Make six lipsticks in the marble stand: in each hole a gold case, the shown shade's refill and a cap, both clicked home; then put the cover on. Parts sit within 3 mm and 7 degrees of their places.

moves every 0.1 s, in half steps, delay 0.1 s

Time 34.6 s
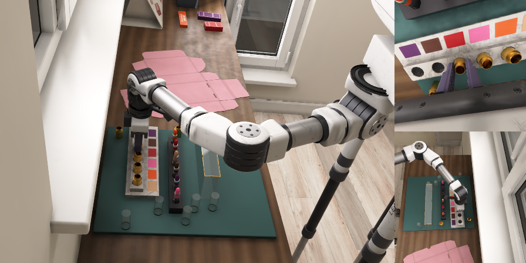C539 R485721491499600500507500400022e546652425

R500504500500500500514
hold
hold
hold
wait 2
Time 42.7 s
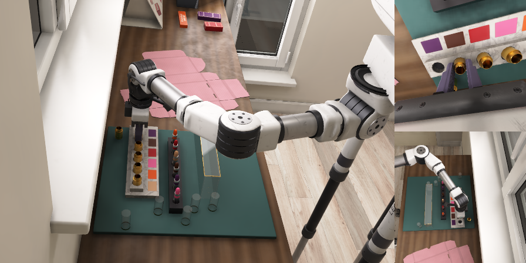C539 R484721502499600500507500400023e542651434

hold
hold
hold
R500498500
R501490502
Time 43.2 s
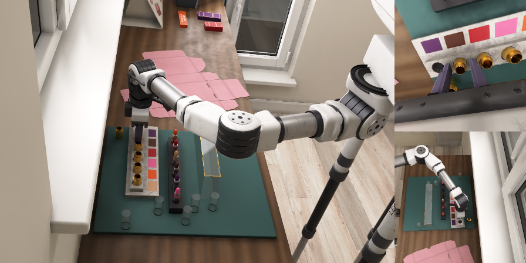C539 R484721502499600500507500400036e542651434

R501478502
R500458500
R494448502499500503500
R484456509499500507500
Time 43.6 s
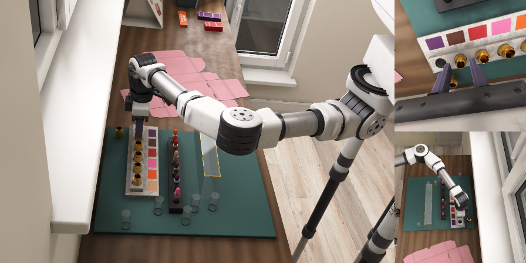C539 R484716502499600500507500400036e542649434

R469472515498500512500
R449488523500500515500
R438500529500500517500
R444512527498500516500
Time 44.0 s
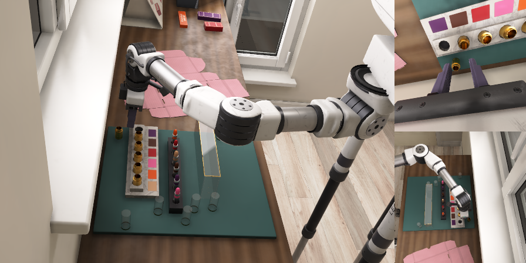C539 R477709505491600499507500400036e541645438

R456520520499500513500
R476522510499500509500
R493520503
hold
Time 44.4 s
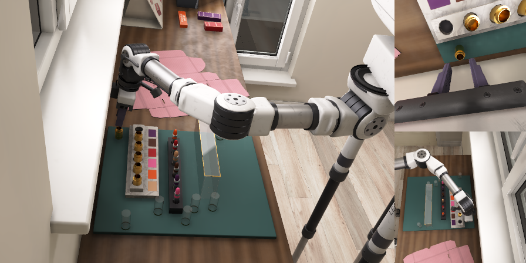C539 R468713510482598498507500400036e539647444

R500504500
hold
hold
R499510498
R499522498
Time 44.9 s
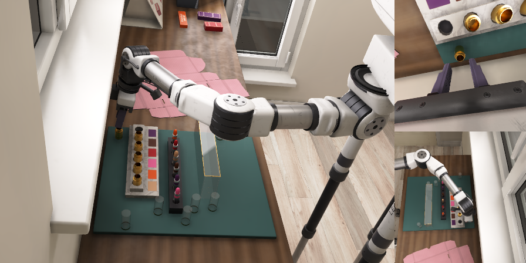C539 R468714510482598499507500400036e539647444

R499534498
R497536499
R498532501
R500524500
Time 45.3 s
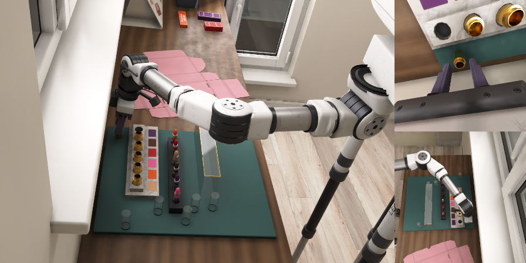C539 R467721509482598499507500400036e539651445

R500516500
R500508500
hold
hold
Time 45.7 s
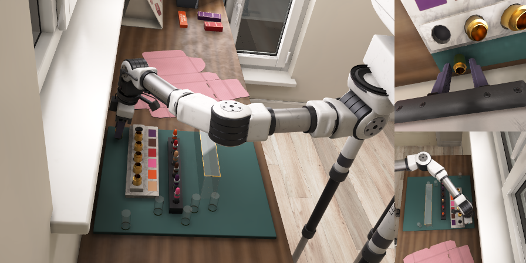C539 R467724509482598498507500400036e539653445

R500500500500500500464
hold
hold
hold
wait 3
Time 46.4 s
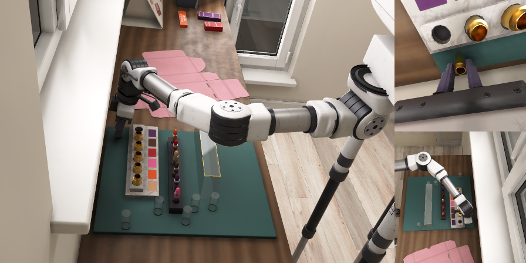C539 R467724509482598498507500400023e539653445

hold
R500492500
R502480499
R507464501
R517454504
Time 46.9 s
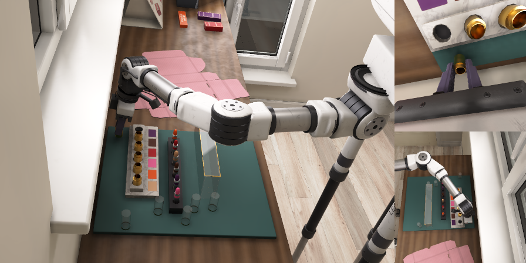C539 R468721509482598499507500400022e539652445

R536458509
R551468514
R557482518
R554494515
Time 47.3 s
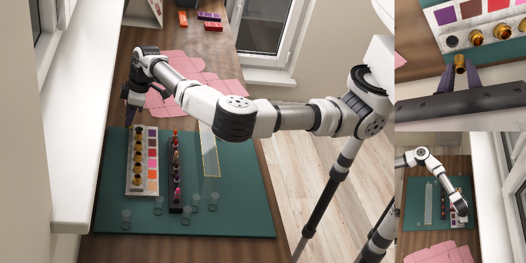C539 R476713512481598499507500400022e540646441

R536506509
R517514506
hold
R503504501
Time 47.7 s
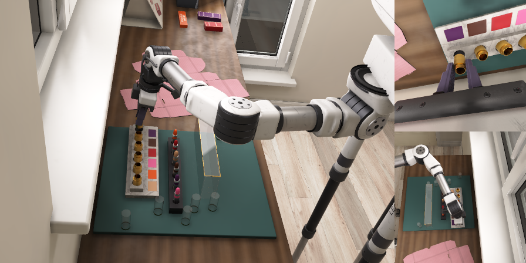C539 R483714514482598499507500400022e541645439

hold
hold
R497506499
R497512497
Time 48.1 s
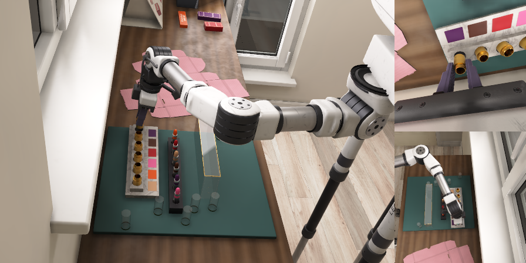C539 R483715514482598499507500400022e541646439

R499514498
R500514500
R500516500
R500518500
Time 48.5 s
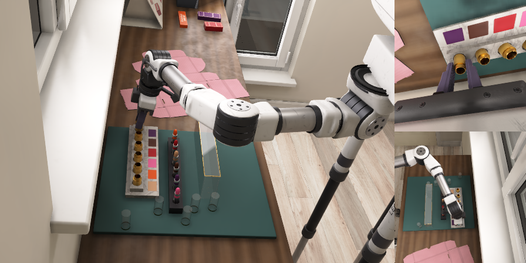C539 R483717514482598499507500400022e541647439

R500516500
R500514500
hold
hold
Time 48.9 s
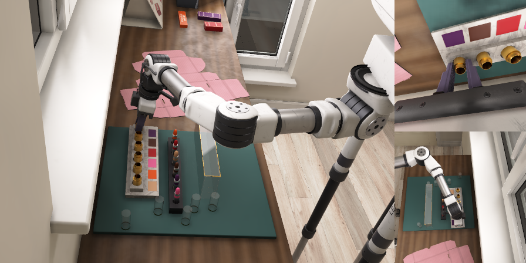C539 R483720513482598499507500400022e540648439

R500500500
hold
hold
hold
R500500500500500500513
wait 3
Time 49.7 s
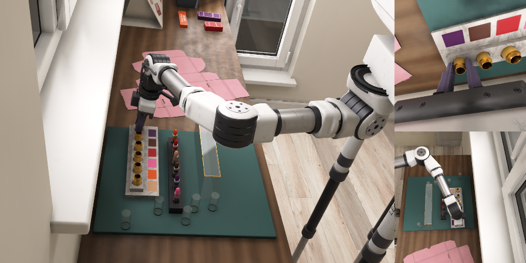C539 R483720513482598499507500400022e540648439

hold
hold
R500498500
R500490500
R500474500
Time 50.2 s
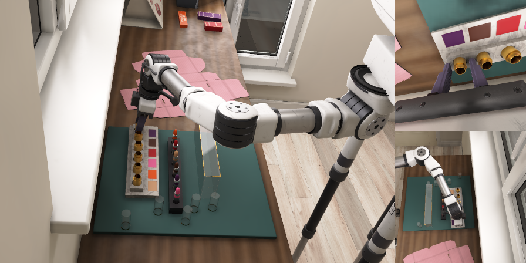C539 R483720513482598499507500400035e540648439

R502450499
R507436495501500497490
R515436483500500496500
R529450469501500493500
